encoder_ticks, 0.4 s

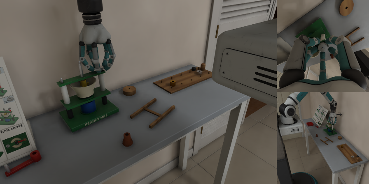R joints -22 47 87 0 45 -167, 623 224 1031, 1 0 -100, -99 -15 -1, 36, tips 0 -26 146, 24 -8 146, 15 21 146, -16 21 147, -24 -8 147. Torso joints 863. Base. Camera -6 458 1288, 74 -46 -49, -55 -83 -4
1802,2587,3042,2046,2557,152,36,0,-26,146,24,-8,146,15,21,146,-16,21,147,-24,-8,147,863,0,0,2048

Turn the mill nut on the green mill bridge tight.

1801,2586,3043,2045,2558,188,20,0,-16,146,15,-5,146,10,14,146,-10,13,147,-15,-5,147,863,0,0,2048
